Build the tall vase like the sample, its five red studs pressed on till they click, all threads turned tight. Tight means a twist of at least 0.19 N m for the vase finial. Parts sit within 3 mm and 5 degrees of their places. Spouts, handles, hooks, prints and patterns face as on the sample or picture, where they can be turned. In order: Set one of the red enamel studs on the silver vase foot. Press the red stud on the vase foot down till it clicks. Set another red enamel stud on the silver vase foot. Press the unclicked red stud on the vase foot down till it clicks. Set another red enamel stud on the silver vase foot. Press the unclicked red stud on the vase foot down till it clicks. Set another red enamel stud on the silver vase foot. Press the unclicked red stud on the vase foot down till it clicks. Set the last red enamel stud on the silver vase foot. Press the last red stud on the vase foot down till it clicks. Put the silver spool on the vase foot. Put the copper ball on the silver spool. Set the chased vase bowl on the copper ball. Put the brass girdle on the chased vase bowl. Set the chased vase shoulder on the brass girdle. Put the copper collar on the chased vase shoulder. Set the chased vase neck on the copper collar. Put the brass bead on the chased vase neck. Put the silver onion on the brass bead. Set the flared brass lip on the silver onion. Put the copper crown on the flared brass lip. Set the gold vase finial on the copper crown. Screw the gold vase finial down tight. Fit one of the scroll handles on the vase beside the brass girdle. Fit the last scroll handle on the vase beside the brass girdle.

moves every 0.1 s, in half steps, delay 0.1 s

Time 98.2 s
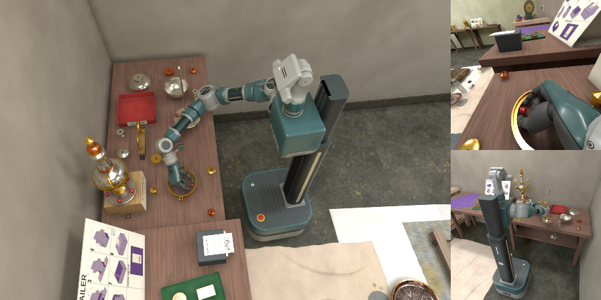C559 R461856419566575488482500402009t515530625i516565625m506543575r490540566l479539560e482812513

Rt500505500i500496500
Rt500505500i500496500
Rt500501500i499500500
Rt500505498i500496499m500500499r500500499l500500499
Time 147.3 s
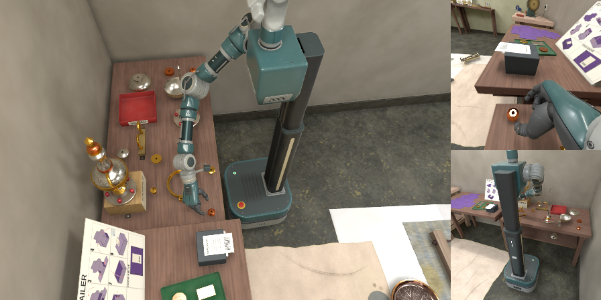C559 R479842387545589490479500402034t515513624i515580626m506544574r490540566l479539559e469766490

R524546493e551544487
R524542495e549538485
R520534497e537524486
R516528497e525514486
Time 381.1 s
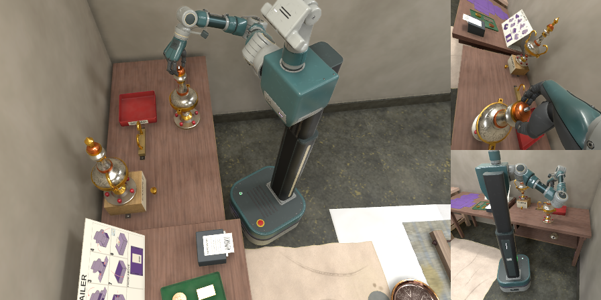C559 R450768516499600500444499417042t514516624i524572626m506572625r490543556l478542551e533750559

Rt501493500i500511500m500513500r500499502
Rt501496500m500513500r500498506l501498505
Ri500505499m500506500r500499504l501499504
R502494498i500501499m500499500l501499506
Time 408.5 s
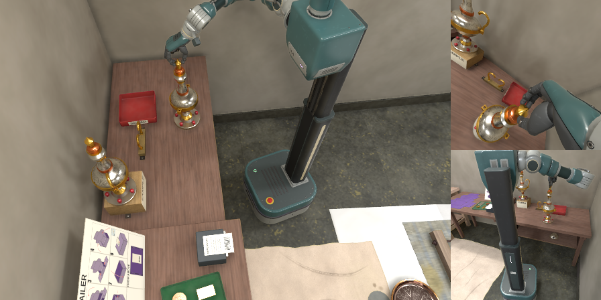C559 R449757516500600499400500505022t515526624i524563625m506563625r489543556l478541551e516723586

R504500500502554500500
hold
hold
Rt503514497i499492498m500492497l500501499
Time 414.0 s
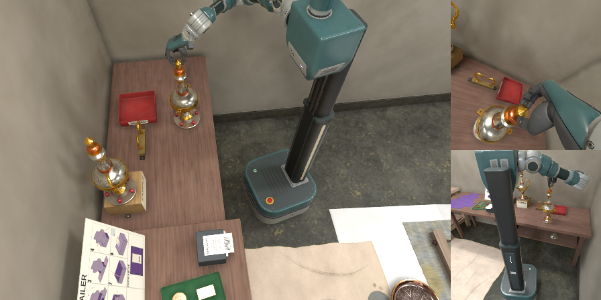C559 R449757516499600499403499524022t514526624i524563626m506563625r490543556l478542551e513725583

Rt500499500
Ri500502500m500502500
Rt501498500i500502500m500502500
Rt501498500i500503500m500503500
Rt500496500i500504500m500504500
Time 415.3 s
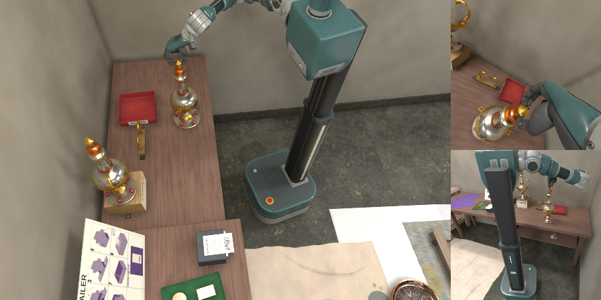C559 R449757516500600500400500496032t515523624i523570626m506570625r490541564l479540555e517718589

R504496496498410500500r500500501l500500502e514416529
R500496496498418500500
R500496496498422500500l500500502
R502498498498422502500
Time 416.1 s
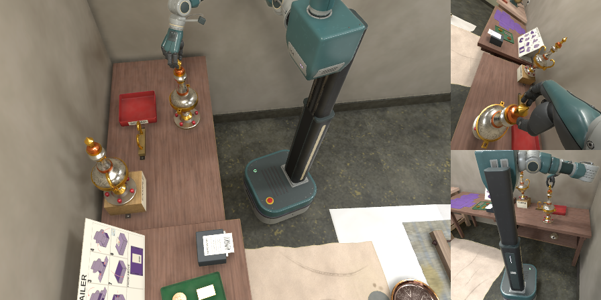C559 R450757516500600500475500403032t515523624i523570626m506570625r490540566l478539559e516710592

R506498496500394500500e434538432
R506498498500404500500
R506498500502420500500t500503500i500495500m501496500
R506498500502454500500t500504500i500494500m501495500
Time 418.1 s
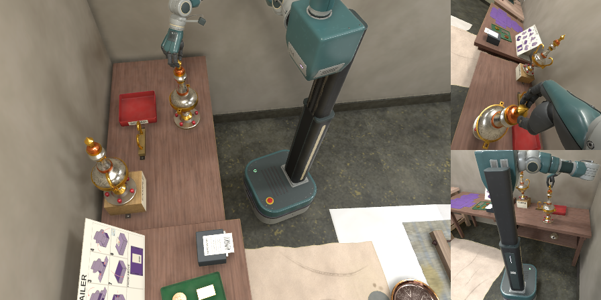C559 R450757516500600500456500410022t514526624i524563626m506563625r491541558l479541553e518705594

R504502500500578500500
R504502500500580500500r500501499l500501499
R504502500500586500500e491554483
R504502500500598500500
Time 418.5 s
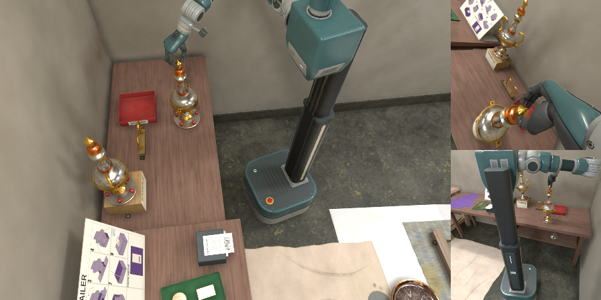C559 R449757516500600500410500456022t515526624i525563626m506563625r490542557l478542551e519706594

R504502500500598500500
R504502498502590500500
R504500498502564500500
R504500498502532500500
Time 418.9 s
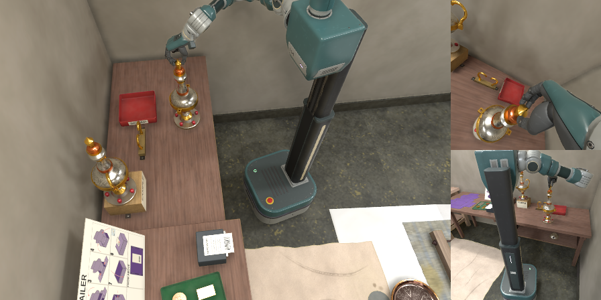C559 R449757516499600499402500521022t515526624i525563626m506563625r490542556l478542551e512723584

hold
hold
Rt503515496i498491497m500493497r500501500
Rt501504499i499497499m500498499r500501500
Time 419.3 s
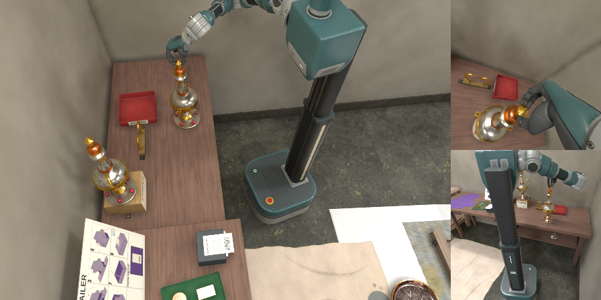C559 R449757516499600500404499528022t515526624i525563626m506563625r490542556l478542551e512725582

Rt500499500i500501500m500501500r500499500
Rt500499500i500501500m500501500r500499500
Rt500498500i500502500m500502500
Rt500498500i500502500m500502500
Rt500496500i500506500m500505500r500500502l500499501
Rt500498500i499506499m500505500r500500504l500498503
Rt500501500i499504499r500499503l501498506
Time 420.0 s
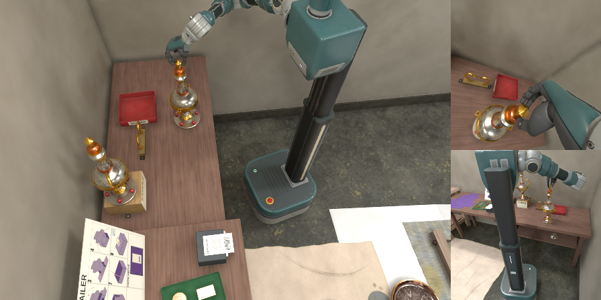C559 R450757516499600500404500528032t514522624i525568626m506568625r490541557l478542552e512725582

Rm500501500r500499506l500499503
R502498498500492500500l501498503
R502498498500462500500i500499500r500500504l501499503
R504498500500430500500r500500502l501499503e534422560
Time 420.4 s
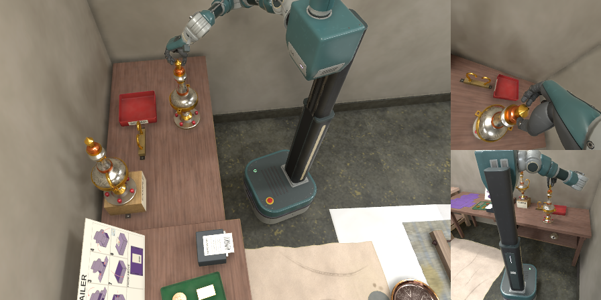C559 R449757516500600500403500523033t515523624i524571625m506570625r490540563l478539556e512724583

R506498502500410500500r500500502
R506498500500402500500l500500501
R504498496498406500500
R500496496498414502500
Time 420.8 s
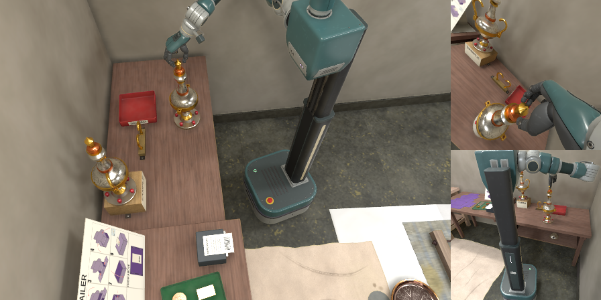C559 R450757517501600501409501459032t515523624i524570625m506570625r490540566l479539559e519707594

R500496496496420502500
R500496498498422502500
R502498498498422500500
R504498498500414500500e474544476
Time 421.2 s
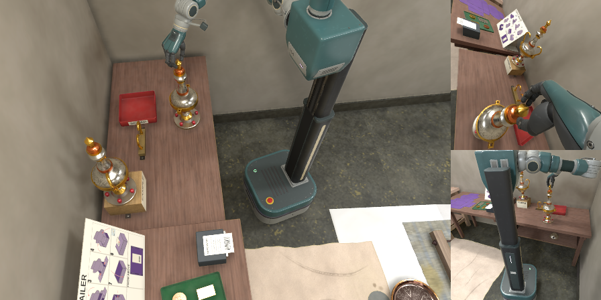C559 R450757516500600501447500415032t515523624i524570625m506570625r490540566l479539559e519702595

R504498496500402500500
R504498496500394500500
R506500496500394500500
R506498496500400500500e436528434
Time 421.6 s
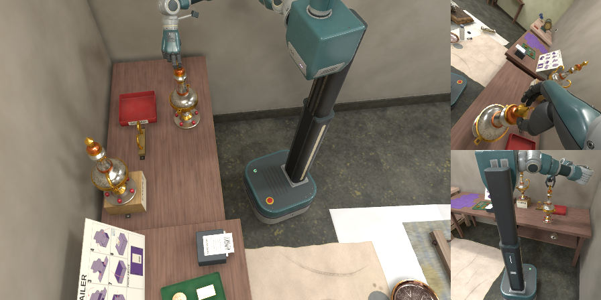C559 R450757516500600500525500403032t515523624i524570625m506570625r490540566l479539559e508717583

R506498498500410500500t500501500m500499500
R504498500502440500500t500505500i500496500m500495500
R506500500502474500500
Rt501500500i500496500m500495500
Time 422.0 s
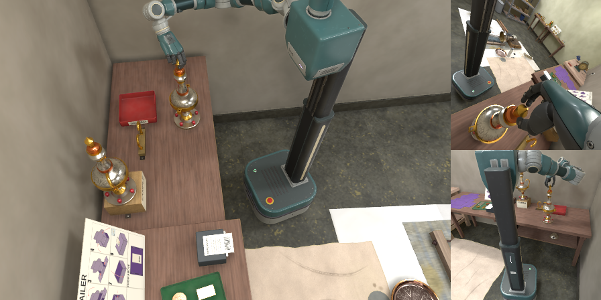C559 R450757516500600500564500423028t515524625i524567625m506567625r490540566l479539559e500719574

Rt500499500i500496500m500495500
Rm500495500
Ri500496501m500500499
Ri500496500m500501499
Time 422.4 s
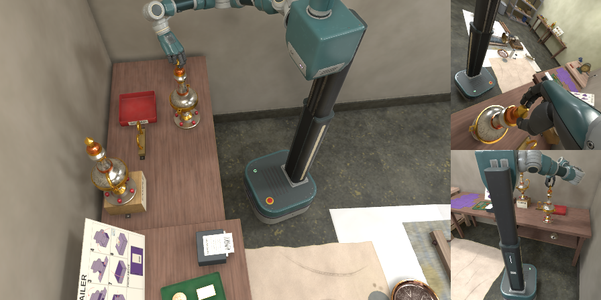C559 R450757516500600500565500424026t514522625i524563625m506563626r490540566l479539559e499719574

Ri500495500
Rt501509498i499497498m500495499
Rt502517496i498493497m500491498r500500497l500501498
Rt503524493i498490496m499489496l501500497
Rt502519495i499491497m499491497
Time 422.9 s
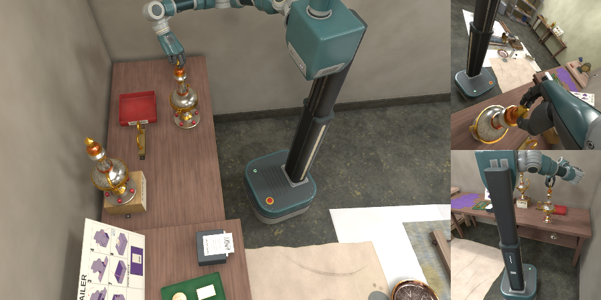C559 R450757516500600500564500423023t515525624i524563625m506563625r490540564l479539558e499719574

R502498500500524500500t502516496i499492497m500493497r500500497l501501498
R502498498500558500500l500500498
R502500500500584502500m500492497r500500497l500500498
R502500502500598502500i498492498r500500497l500500498
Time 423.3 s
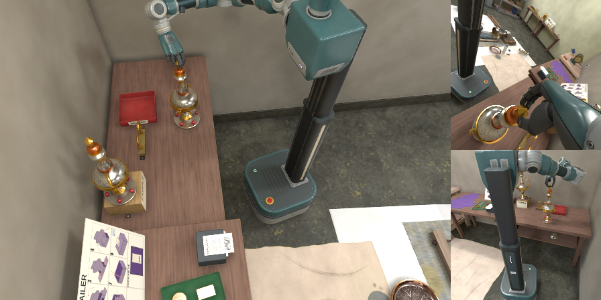C559 R450757516500600500548500412023t515525624i524563625m507563625r490540561l479540555e503718578

R502498502500604500500t502518496i498491498m499491497l500501498
R502500502500604500500t503520495i498489497m499489496r500501497l500501498
R502500500500596500500t503521494i498488496l500501498
R502500500500584500500m500488495
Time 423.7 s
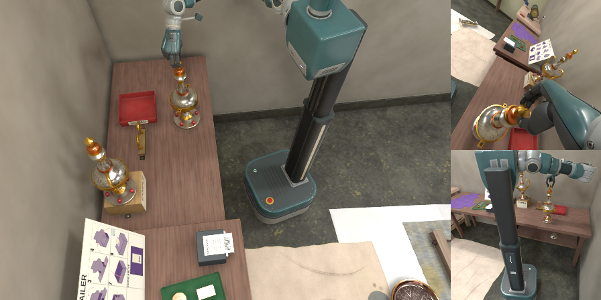C559 R450757516500600500469500405022t514526624i524563626m506563625r491541558l479540553e517705594

R502500500500578500500r499501499l500501499
R504500500500578500500l500501499
R506500500500578500500
R504502500502580500500r500502499
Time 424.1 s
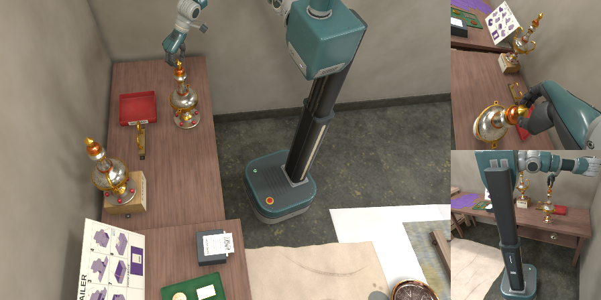C559 R450757516500600499421500438022t515526624i524563625m507563625r490542557l478542551e520700596

R504502500502590500500
R504500500502600500500
R504500500502596500500
R504500500502580500500t501514497i499491498m499492497
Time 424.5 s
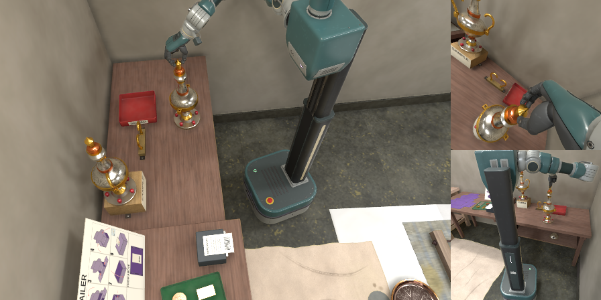C559 R449757516500600499400500491022t515526624i524563625m507563625r490543556l478542551e516711591

R504500498502546500500t500504499i500498499m500498499
R504500498502516500500t500499500i500501500m500501500
Ri500502500m500501500
Rt501499500i499502500m500502500
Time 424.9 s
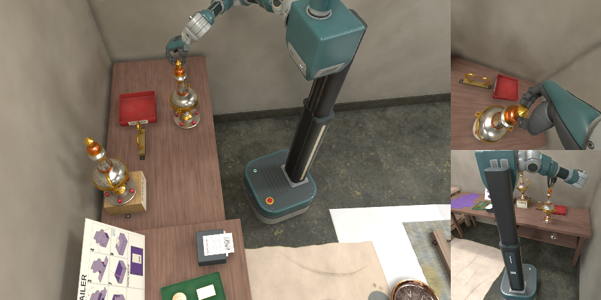C559 R449757516499600499404499528024t514525624i524564625m506564625r490543556l478542551e511722584

Rt501498500i499503500m500502500
Rt501496500i500504500m500504500
hold
Rt500499500i500503500m500503500r500498503l500499503
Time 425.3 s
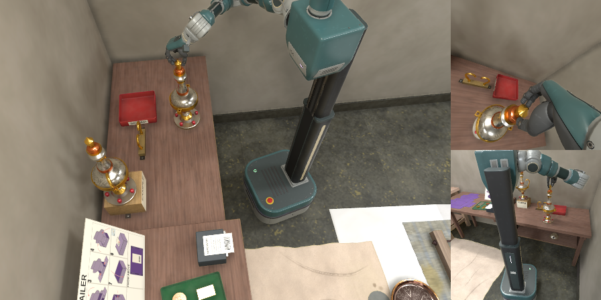C559 R449757516500600500404500528031t515522624i524568626m506568625r490543556l478542551e511722583

Rt500502500m500502500r500499503
R504498498500492500500r500498506l501498506
R504498498500464500500r500499503l500499504
R504500500500432500500l500500503
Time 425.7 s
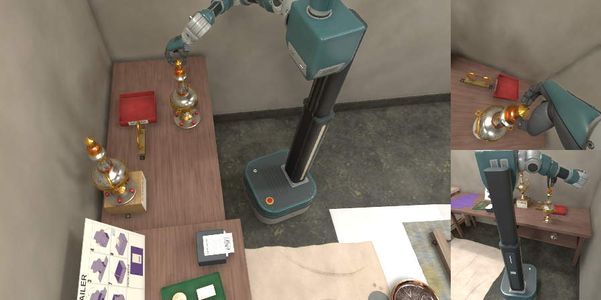C559 R449757516500600500403500523033t515523624i524570626m506570625r490541561l478540555e511721584

R504498500500408500500r500500502l500500502
R504496500500400500500
R502496498498406502500r500500502
R500496496496416502500r500500502l501500501
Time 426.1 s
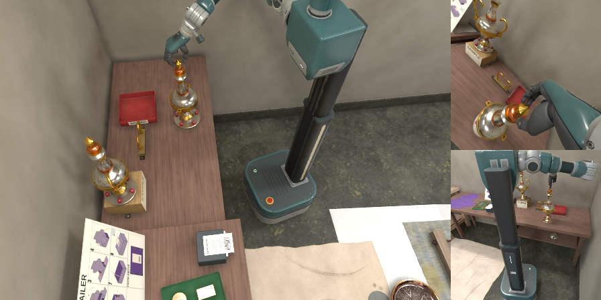C559 R450758516500600501412501452032t515523624i524570626m506570625r490541563l478540558e519703595

R502496496498422502500r500500502
R502496498498424502500r500500502
R502498498498424500500l500499501e487516491
R502498498500418500500r500499501
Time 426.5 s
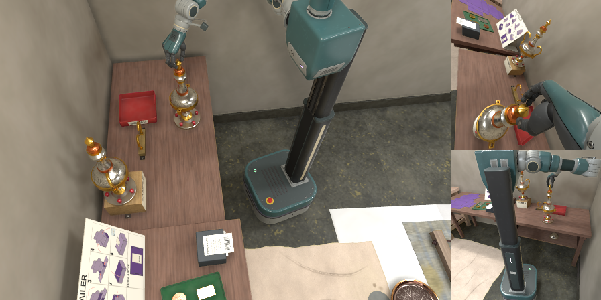C559 R450757516500600500452500412032t515523624i524570626m506570625r490541565l479540559e518702595

R504498498500408500500
R504498496500400500500
R504498496500394500500
R506498496500398500500e436540432
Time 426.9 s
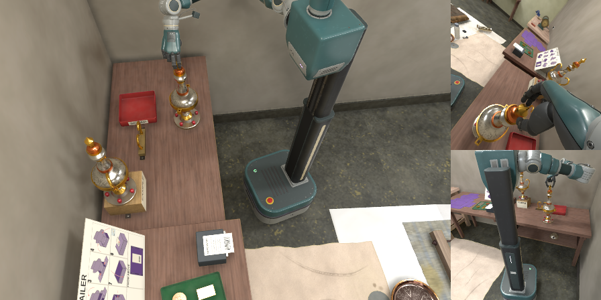C559 R450757516500600500521500402032t515523624i524570626m506570625r490540566l478539560e508715584

R506498498500408500500
R506498500502434500500t500505500i500494500m500495500
R504500500502468500500
Rt500501500i500494500m500495500
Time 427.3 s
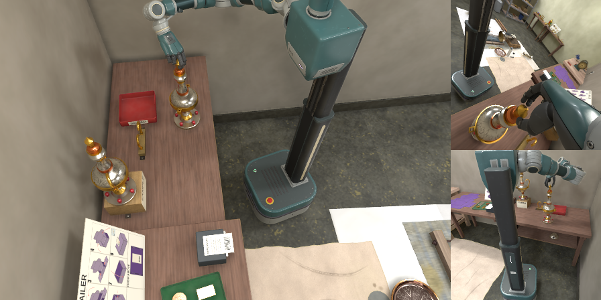C559 R450757516500600500563500423029t515524625i524567626m506568626r490540566l478539560e500718576

Ri500494500m500494500
Ri500499500
R504500498t500506499i500497499m500498499
Rt501516497i499494498m500497498r500501498l500501498
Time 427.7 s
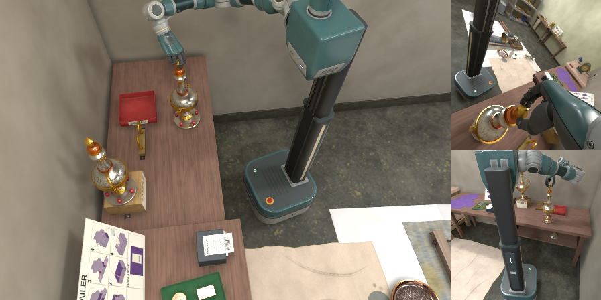C559 R450757516500600500564500423025t515523625i524564626m506563626r490540566l478539560e499718575

Rt501523494i498491497m499494496r500500497l501500497
R502498500500518500500t501518496i499493498m499494498l501501497
R504500498500550500500m500494498r500500497l501501497
R504500498500578502500i499492497r500500497e550470561
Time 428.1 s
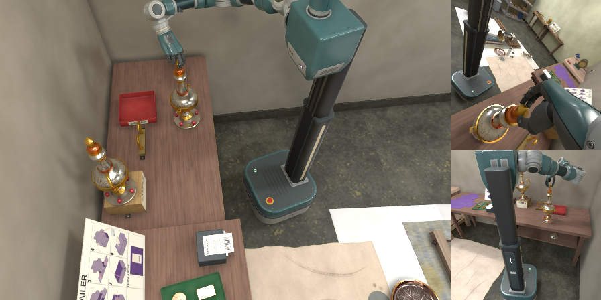C559 R450757516500600500551500414023t515526625i524564626m506564625r490540563l479540556e502717578

R504500500500596502500t502517495i498491497m500493497l500500498
R502500500500602500500t503520494i498490497m499492496r500500497l500500498
R502500500500604500500t504522493i498489497m499490496l500500498
R502500500500598500500r500501497l500501498
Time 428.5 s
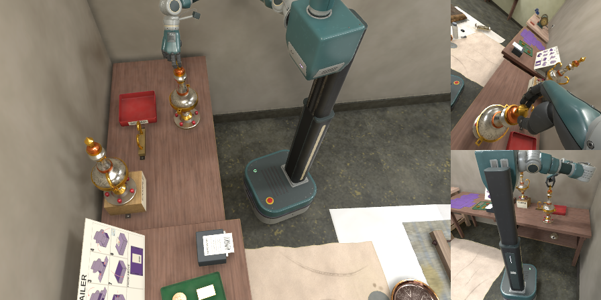C559 R450757516500600501490501400022t514527624i524564625m506564625r490540560l479540554e512710589

R502500500498586502500l500501498
R502500500498578502500i498488496
R504500500500576500500r499501499l500501499
R504500498500578500500
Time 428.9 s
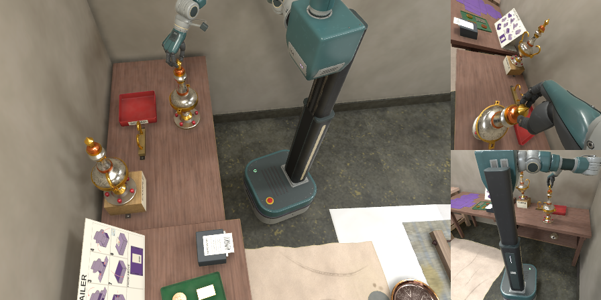C559 R450757516500600500428500430022t515527624i524564626m506564625r490541557l478541552e519698596

R504500498500580500500
R502500500500590500500t504520494r500501499l500500499
R502500500500598500500
R502500498502596500500
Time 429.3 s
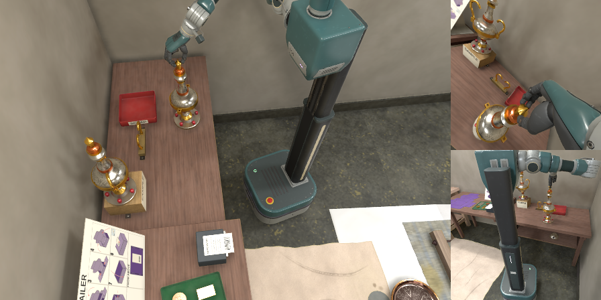C559 R450757516499600499401499487022t516527624i524564626m506564625r490542556l478542551e516707592

R502500498502586500500
R502500498500554500500
R502500498500522498500
hold
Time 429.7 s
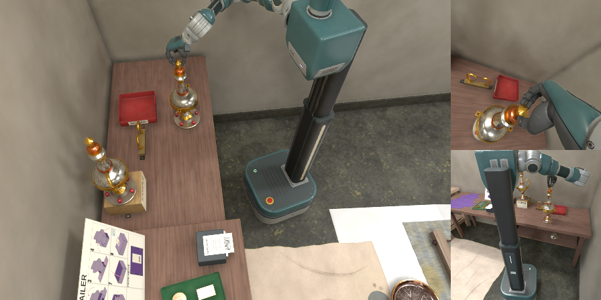C559 R449757516499600499404499528022t515527624i524563625m506564625r490542556l478542551e510719585

R502500500502500500500
hold
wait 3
Rt501512497i499494498m500495498
Rt500501500i500499500m500499500
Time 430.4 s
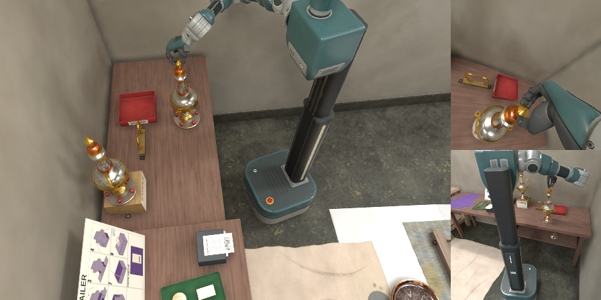C559 R449757516499600500404499528025t515524625i524564626m506564625r490542556l478542551e510719584

Rt500499500i500501500m500501500
R504500498t500499500i500502500m500502500
Rt500499500i500503500m500503500
Rt500498500i500503500m500503500
Rt500497500i500503500m500503500
Ri500503500m500503500r500500501l500500501
Rt500500499r500500503l500499504
Rt500501500m500502500r500499504l501497504
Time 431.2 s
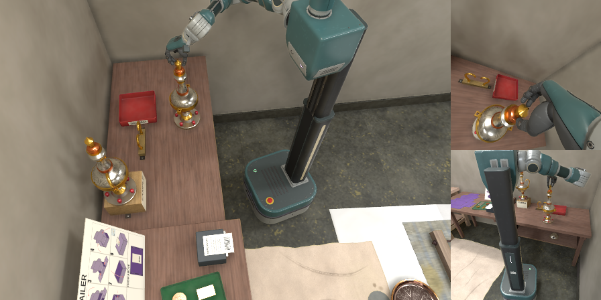C559 R449757516499600500404499528033t515521624i524569625m506569625r490542557l478541552e510719584

R502498498500484500500r500498507l501499504
R502498498500452500500t500501500
R504498500500424500500r500500503l500500502
R506498500500406500500r500500502l500500502
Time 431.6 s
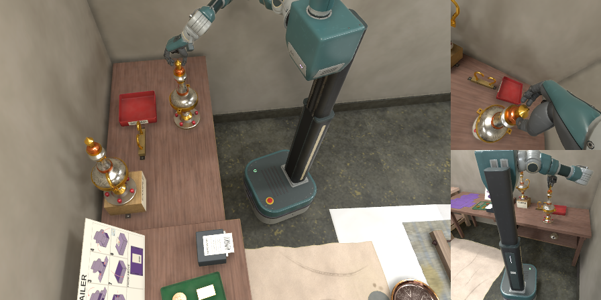C559 R449758516500600500400500497032t516523624i524570626m506570625r490540564l478540556e515711590

R506498498500402500500r500500502
R504498498498410500500l500500502
R500496498498418500500
R500496498498422502500r500500501
